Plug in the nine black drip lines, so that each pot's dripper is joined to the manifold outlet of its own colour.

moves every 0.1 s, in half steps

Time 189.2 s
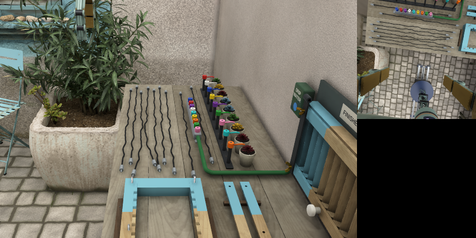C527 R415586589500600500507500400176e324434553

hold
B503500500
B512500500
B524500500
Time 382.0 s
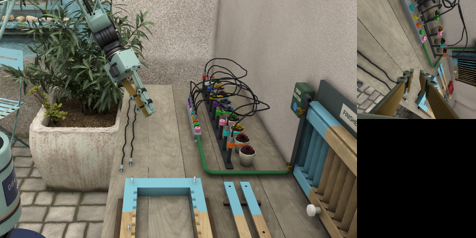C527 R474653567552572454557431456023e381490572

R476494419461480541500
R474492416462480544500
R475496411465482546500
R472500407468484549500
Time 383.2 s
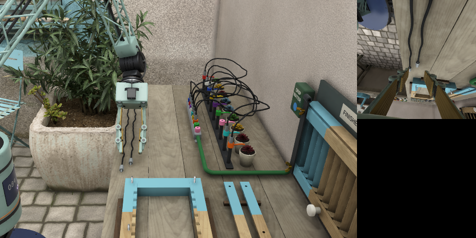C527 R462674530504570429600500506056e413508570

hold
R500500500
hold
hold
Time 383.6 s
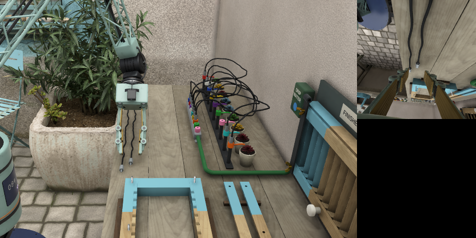C527 R462674531504571429600500506056e413508570

hold
R500500500500498500466
R500502500
R500508500
R500512500
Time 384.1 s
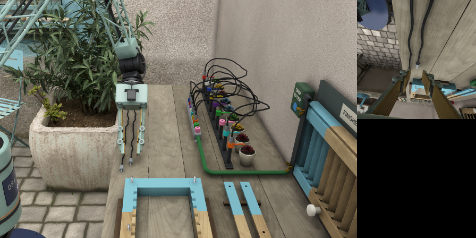C527 R462675531505571429600500507035e413508571

R500516500
R500518500
R502520501
R502516501
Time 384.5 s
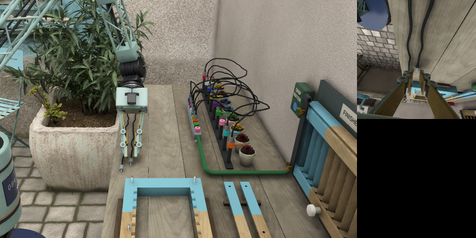C527 R462679531505570429600500507022e416511572

R500512500
R500512500
R500512500
R500510500
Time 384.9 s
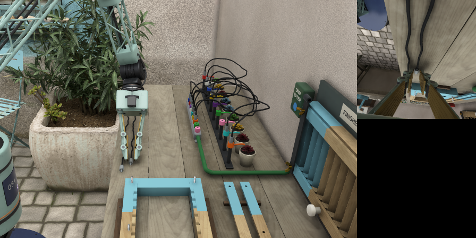C527 R463681531505570429600500507022e418512573

hold
hold
R500502500502500501478
hold
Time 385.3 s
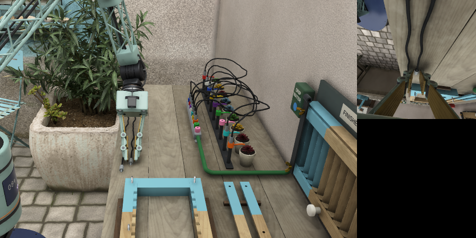C527 R463682531505571429600500507020e418513573

hold
hold
hold
hold
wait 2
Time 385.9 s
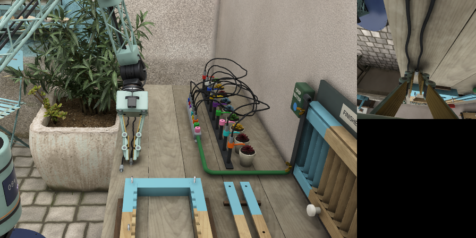C527 R463682531505571430600500507014e418513573

R499484502501500496500
R499466504501504491500
R498444513503514482500
R502434526502528472500
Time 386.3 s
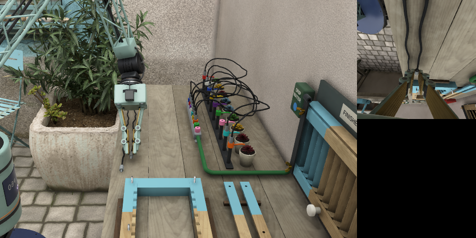C527 R462674533507571430600490500014e412507571

R501426540502542462500
R501426550502550455500
R502424560505554452500
R503426568506554450500
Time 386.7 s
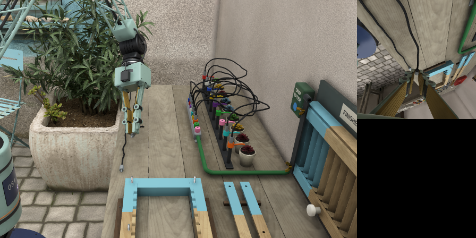C527 R463658544506572431584459465014e401500571

R508426579509554450500
R511426586510552448500
R514426591512550448500
R521428595516550445500
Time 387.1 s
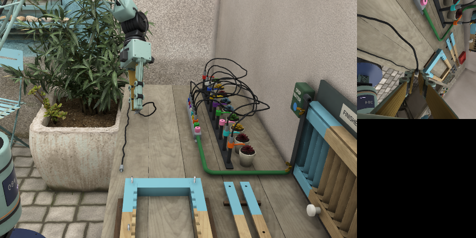C527 R465642562509575434545438436014e390494573

R529426598520548448500
R539428598522548447500
R554428594522548447500
R569430583524548448500
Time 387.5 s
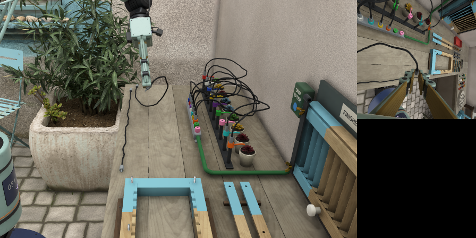C527 R474626582516580442494442419014e382491575

R588438569526548450500
R606446555526550450500
R622464542525552451500
R631482529522550452500
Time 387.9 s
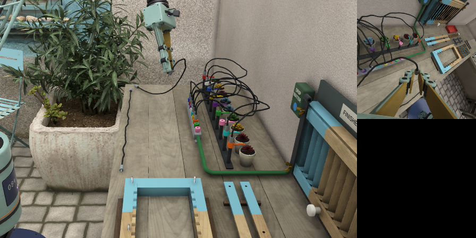C527 R497616593521583449447466423014e388495576

R637512521518542454500
R632538517511528454500
R618570517503500453500
R597588522497472456500
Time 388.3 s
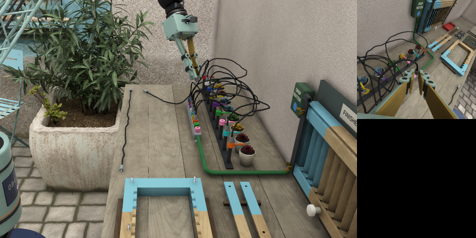C527 R523626596537578449429488430014e402505582

R574588523498454462500
R557584520501448474500
R546578515506448485500
R547580509509456494500
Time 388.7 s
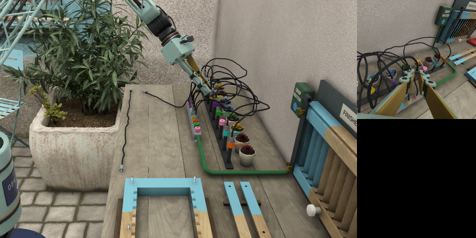C527 R535643600564569466455498411014e405506583

R550576501510468500500
R548558495
R536536494
R520516497
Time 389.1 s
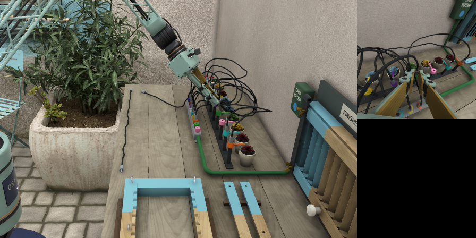C527 R544653599566570475464501407014e412511580

hold
hold
hold
R501502498
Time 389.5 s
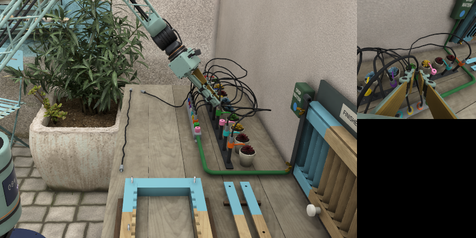C527 R544653599567570475464501407014e413511580

hold
hold
hold
R497498493
R493494485
